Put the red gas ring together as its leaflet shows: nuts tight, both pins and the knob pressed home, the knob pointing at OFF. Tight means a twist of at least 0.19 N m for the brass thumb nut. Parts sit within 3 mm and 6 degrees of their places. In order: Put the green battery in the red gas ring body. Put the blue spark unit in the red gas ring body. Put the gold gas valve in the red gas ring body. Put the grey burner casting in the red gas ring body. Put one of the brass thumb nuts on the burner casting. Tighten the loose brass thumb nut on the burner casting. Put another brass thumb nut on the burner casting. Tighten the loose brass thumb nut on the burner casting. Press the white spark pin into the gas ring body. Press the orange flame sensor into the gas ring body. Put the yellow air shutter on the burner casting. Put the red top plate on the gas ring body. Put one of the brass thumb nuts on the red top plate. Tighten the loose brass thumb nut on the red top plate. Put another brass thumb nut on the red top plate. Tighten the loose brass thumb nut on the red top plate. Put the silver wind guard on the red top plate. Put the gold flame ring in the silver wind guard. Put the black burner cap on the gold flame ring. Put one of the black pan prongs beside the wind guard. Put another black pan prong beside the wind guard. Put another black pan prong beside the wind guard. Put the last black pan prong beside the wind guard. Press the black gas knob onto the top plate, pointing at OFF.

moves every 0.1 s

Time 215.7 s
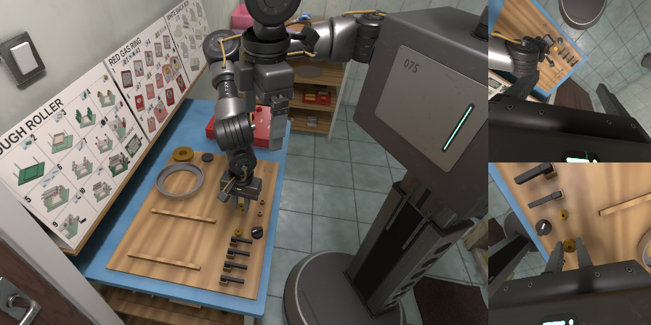C543 R499673383500600500405500530023e488578435 L510577352500600500534500406110e564495313

R503475513500499499500
R506481522e500484521
R509485530500498500500e501485528
R511490538500498500500
R513494544500497500500
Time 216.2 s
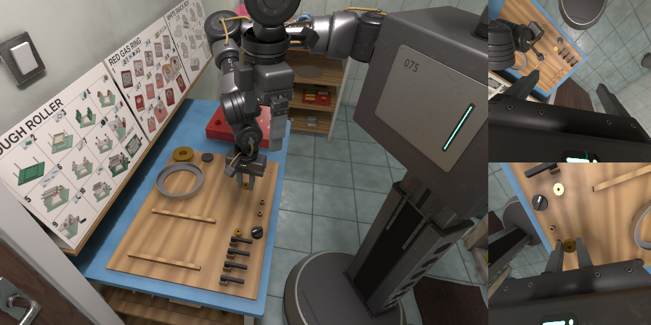C543 R504665398500600500404500527023e488570448 L510577352500600500534500406110e563494313

R513497549500497500500
R514499553501497500500
R516500555501496499500
R516500555500496499500
R516500555500496500500e529497557
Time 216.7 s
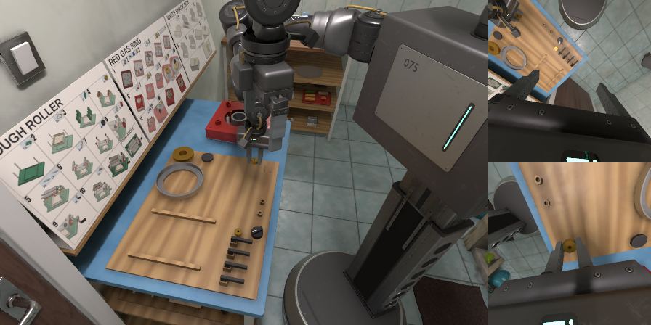C543 R511665426500600500402500520023e497570477 L509577352500600500534500406110e563494313

R516500555500496500500
R515499554501496500500
R516500554501496500500
R516500555500496500500
R516500555500496500500
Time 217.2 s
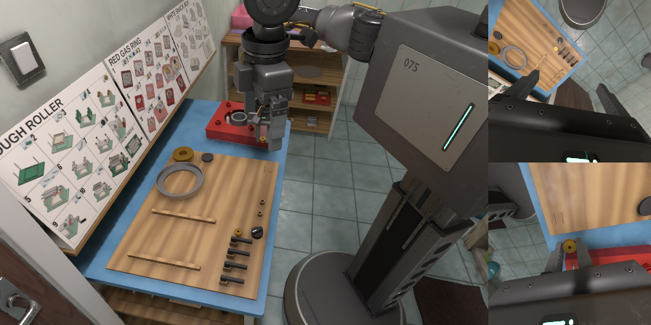C543 R519665455500600500401500513023e521569507 L509577352500600500534500406110e563494313

R515501553501497500500
R514502550501497500500
R512504542
R509506532500499500500
R505507520500499500500
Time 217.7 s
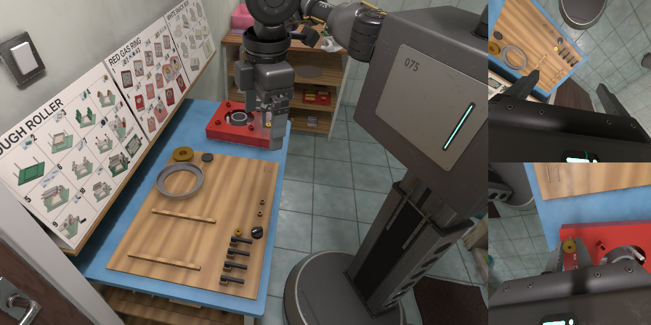C543 R525667478500600500400500509023e550569524 L510577353500600500534500406110e563494313

R503507512
hold
R500501501
hold
hold
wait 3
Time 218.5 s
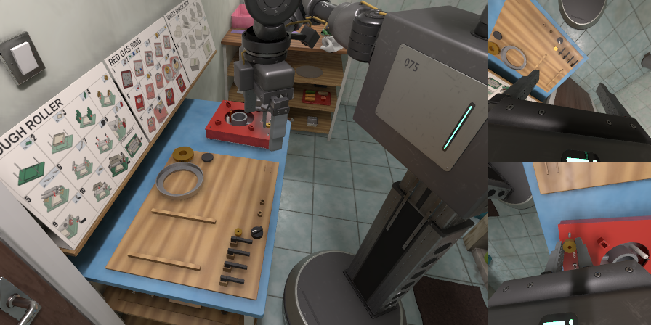C543 R526668480500600500400500509023e553569525 L510577352500600500534500406110e563494313

R500507499
R500514499
R500516499
R500513499
R500510500
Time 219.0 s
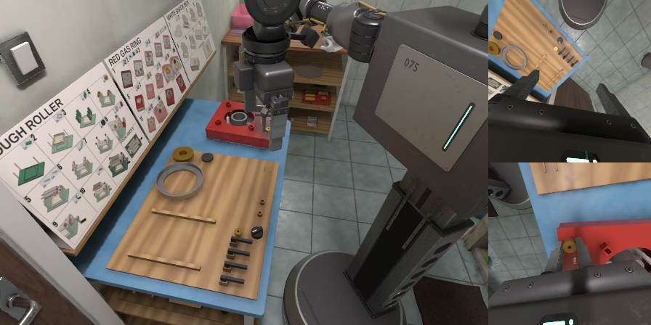C543 R525674479500600500400500509023e549570524 L509577352500600500534500406110e563494313

R501507500
hold
hold
hold
R500502500
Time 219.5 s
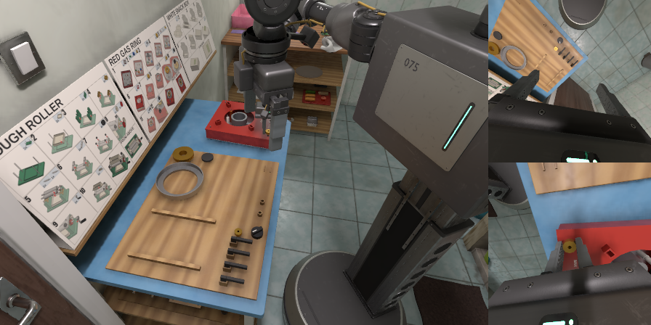C543 R526676479500600500400500509023e548570524 L510577353500600500534500406110e563494313

R500505500
R500505500
R500503499
hold
R500501499500503500500
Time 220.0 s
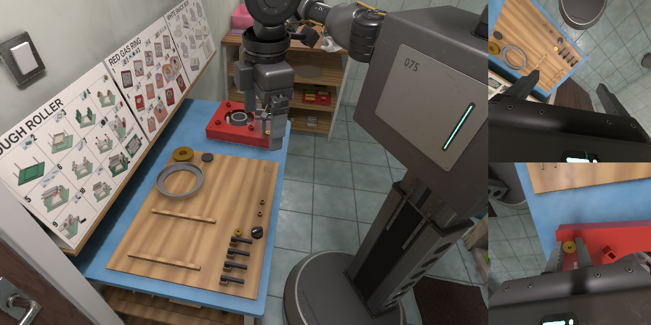C543 R526678480500600500400500509023e547570523 L510577353500600500534500406110e563494313

R500501499500522500500
R500501499500542500500
R500501499500552500500
R500501499500553500500
R500501499500553500500
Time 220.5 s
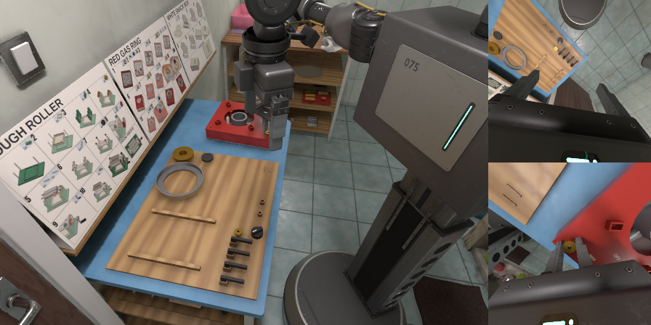C543 R526678480500600500436500577023e547570523 L510577353500600500534500406110e563494313

R501501499500554500500
R501501499500554500500
R501501499500554500500
R501501499500554500500
R501501499500554500500
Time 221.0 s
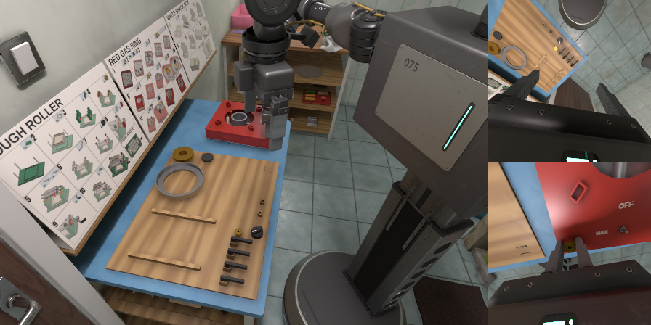C543 R526678480500600500530500595023e547570523 L510577353500600500534500406110e563494313

R501501499500553499500
R501501499500553499500
R501501499500554500500
R500501499500555500500
R500501498500554500500
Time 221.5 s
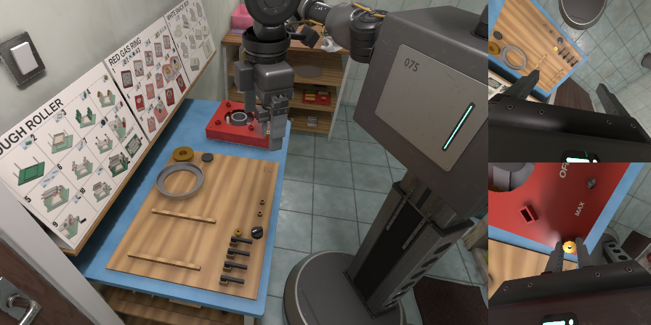C543 R526678480500600500596500529023e547570523 L510577352500600500534500406110e563494313

R500500498500553500500
R500500498499554500500
R500500498499555500500
R500500498500554500500
R500500499500554500500
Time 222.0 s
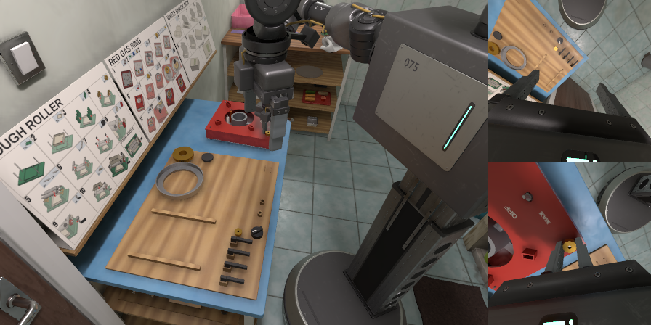C543 R526678480500600500577500436023e547570523 L510577353500600500534500406110e563494313

R500500499499554500500
R500500499499554500500
R500500499500553500500
R500500499500553500500
R500500499499554500500
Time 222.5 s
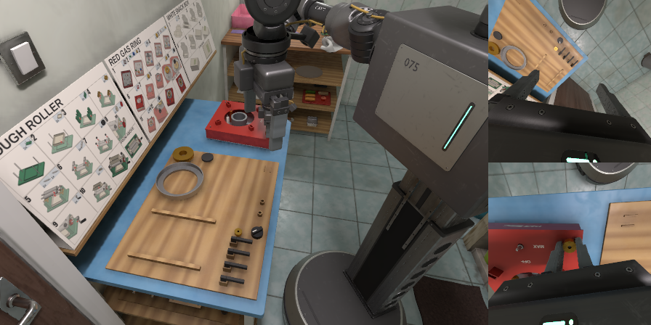C543 R526678480500600500488500401023e547570523 L510577353500600500534500406110e563494313

R500500499500550500500
R500500499500531500500
R500500499500511500500
hold
hold
R500500499500500500514
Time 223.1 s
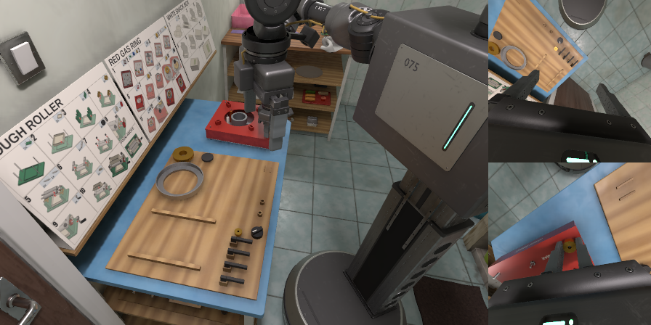C543 R526678480500600500452500412023e547570523 L510577353500600500534500406110e563494313

R500500499500496500509
R500500499500478500500
R500500500500458500500
R500500500500449500500
R500500500500447500500
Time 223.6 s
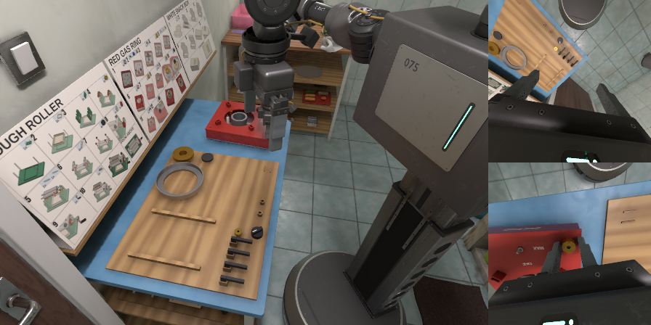C543 R525678479500600500501500400032e546570523 L510577352500600500534500406110e563494313

R501500500500447500500
R500500500500446500500
R500499500500446500500
R501500500500446500500
R501500500500448500500
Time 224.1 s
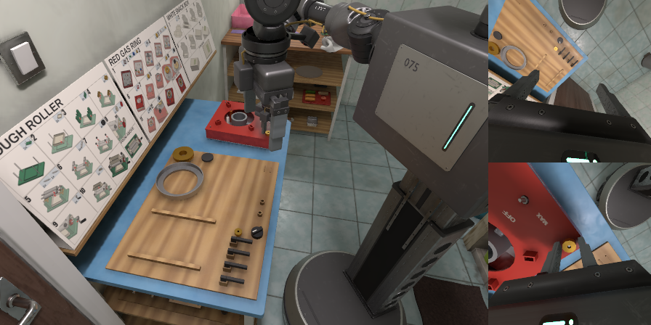C543 R526678479500600500584500445032e547570523 L510577352500600500534500406110e563494313

R500500500500447500500
R500500500500446500500
R500500500500447500500
R500499500500447500500
R500499500500447500500
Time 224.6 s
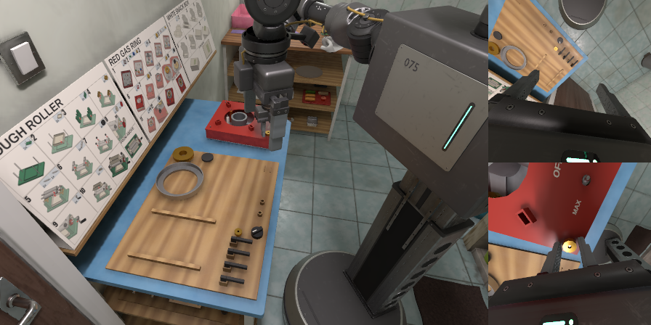C543 R526678479501600500592500539032e546570523 L510577352500600500534500406110e563494313

R500500500500447500500
R500500499500446500500
R500500500500447500500
R501500500500447500500
R500500500500447500500
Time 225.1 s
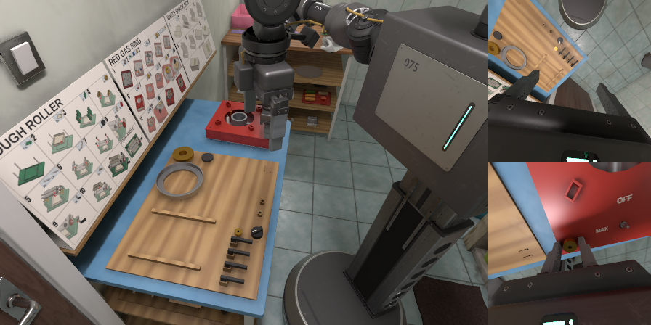C543 R526678479501600500519500598032e546570523 L510577352500600500534500406110e563494313

R500500500500446500500
R500500500500447500500
R500499500500446500500
R500499500499447500500
R501500500499447500500
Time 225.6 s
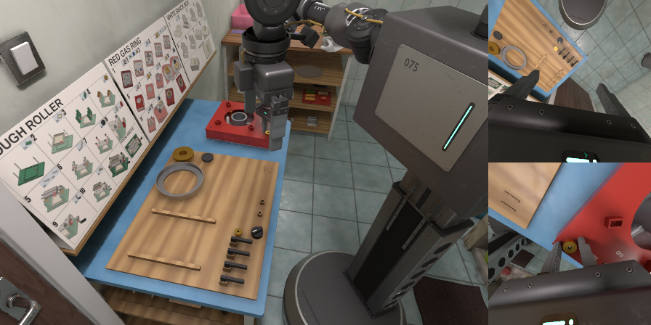C543 R525678480500600501429500570032e546570523 L510577352500600500534500406110e563494313

R501500500500447500500
R500500499500447500500
R500500499500446500500
R500500500500450500467
R500499500500469500500
